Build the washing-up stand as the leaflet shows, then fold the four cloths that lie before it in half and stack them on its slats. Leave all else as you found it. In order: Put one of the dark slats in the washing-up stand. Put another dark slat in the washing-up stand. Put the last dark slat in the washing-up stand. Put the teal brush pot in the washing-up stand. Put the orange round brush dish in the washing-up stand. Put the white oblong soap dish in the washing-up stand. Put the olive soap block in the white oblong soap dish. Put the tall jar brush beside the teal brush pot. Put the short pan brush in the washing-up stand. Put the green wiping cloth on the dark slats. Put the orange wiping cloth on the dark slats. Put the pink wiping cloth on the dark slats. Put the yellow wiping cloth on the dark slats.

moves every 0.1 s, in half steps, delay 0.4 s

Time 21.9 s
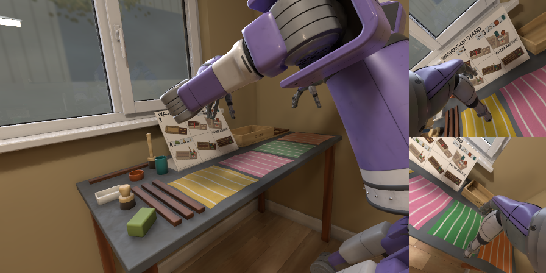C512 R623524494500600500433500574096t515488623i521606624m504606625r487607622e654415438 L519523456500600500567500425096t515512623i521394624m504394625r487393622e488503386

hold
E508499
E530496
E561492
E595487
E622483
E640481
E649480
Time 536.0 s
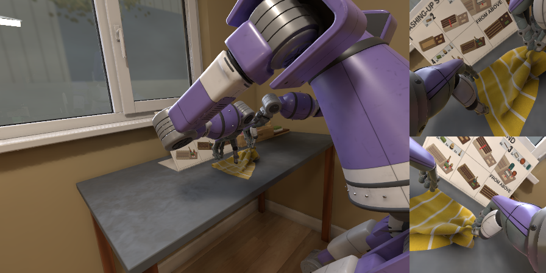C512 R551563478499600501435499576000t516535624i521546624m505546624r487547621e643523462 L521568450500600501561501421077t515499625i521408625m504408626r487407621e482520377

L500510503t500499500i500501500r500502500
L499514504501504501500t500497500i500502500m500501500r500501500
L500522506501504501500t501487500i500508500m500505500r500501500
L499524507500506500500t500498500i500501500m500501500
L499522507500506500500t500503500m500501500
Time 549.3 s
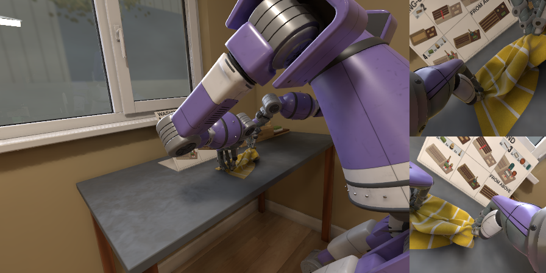C512 R551563478499600501435498576000t516535624i521546624m505546624r487547621e643523462 L522578450499600502560502420001t516468624i521454624m504451625r487453621e484524375

Lt502473489m500507496
hold
hold
L499502499m501506497
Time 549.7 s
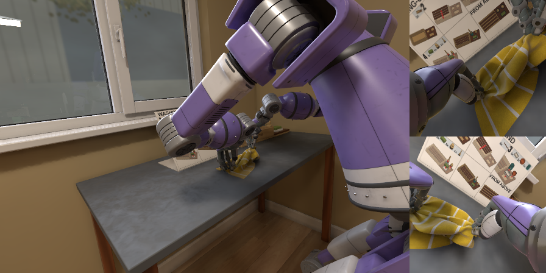C512 R551563478499600501435498576000t516535624i521546624m505546624r487547621e643523462 L522578450499600502560502420000t516467624i521454624m505453624r487453621e484524375

L499498499
L499494499m501506497
L500488500
L500482500
L500478500t502474489
L497476497499498501500
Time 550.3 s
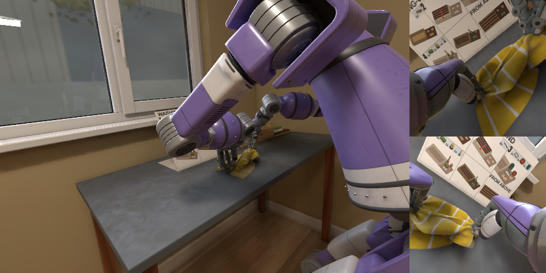C512 R551563478499600501435499576000t516535624i521546624m505546624r487547621e643523462 L522577450499600502560502420000t517466624i521453624m504456623r487453621e484524375

L494476498
L496476499500498500500
L496478496500496500500e492488503
L494478495500496500500
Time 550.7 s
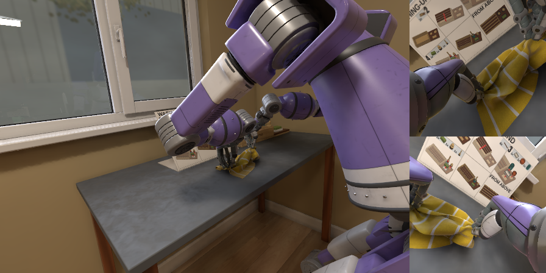C512 R551563478499600501435498576000t516535624i521546624m505546624r487547621e643523462 L522574450499600502560502420000t517466623i521453625m504457623r487453621e484523375

L494478495500496500500
L496480496
L497484497500498500500
L496490499
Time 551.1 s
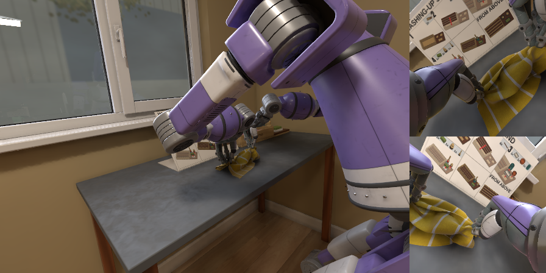C512 R551563478499600501435498576000t516535624i521546624m505546624r487547621e643523462 L521569449499600501562502422000t517465623i521453625m504457623r487453621e482521376

L499496499
hold
hold
L500500500
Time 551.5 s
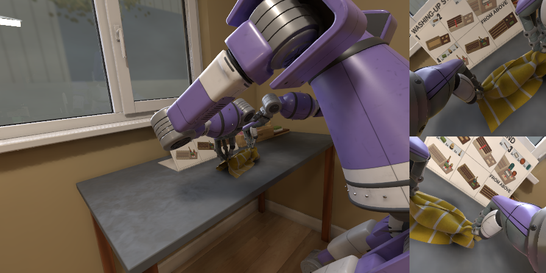C512 R551563478499600501435499576000t516535624i521546624m505546624r487547621e643523462 L520564448499600502564502423000t516465623i521453625m504457623r487453621e481519376

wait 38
R500498500 L500498500
R500496500 L499494501500498500500
R500490500 L499490501
R500486500e499490507 L497486500
R500480500e499488510 L496480502
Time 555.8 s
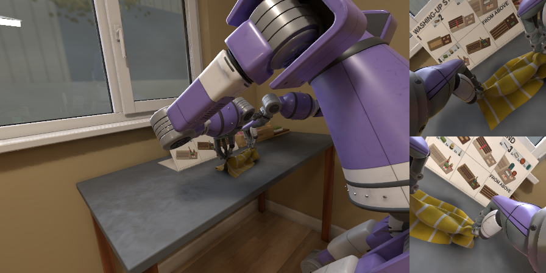C512 R551563478499600501435499576000t516535624i521546624m505546624r487547621e643523462 L520564448499600501564502423000t516465623i521453625m504457623r487453621e481519376

R499476499 L495476503
R499476499 L497476503
R499474501 L496474502
R499474501 L496476502
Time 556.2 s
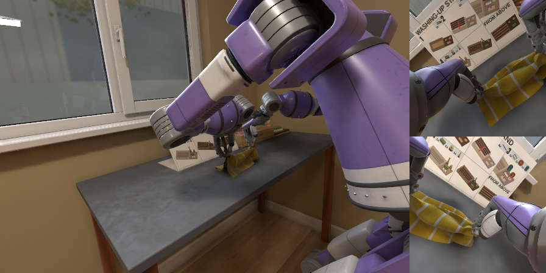C512 R551561478499600502435498576000t516535624i521546624m505546624r487547621e643522463 L519561448499600501565502424000t516465623i521453625m504457623r487453621e481518376

R499474501 L495474503
R497476500500502500500 L495476503
R496476499 L493476502e492482506
R494476500 L493476502
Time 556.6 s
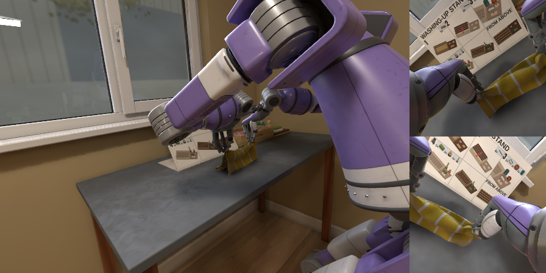C512 R551555478499600501435498576000t516535624i521546624m505546624r487547621e642521465 L518556449499600502565502424000t516465623i521453625m504457623r487453621e480516377

R493478502 L492476501
R492476501501500501500 L490476502
R490478499 L489478501
R486480501 L486478501
